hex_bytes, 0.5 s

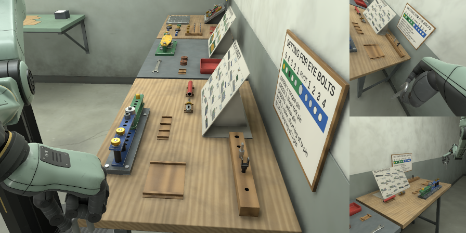R -158 377 322, -2 100 1, 92 1 38, 17, tips 20 30 148, 20 80 150, 8 54 76, -13 51 68. Base. Camera 626, -1 50 86, 100 1 0

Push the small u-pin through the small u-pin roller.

809812801800800800FAE8178048018008008008008008008008008005757CF9F8
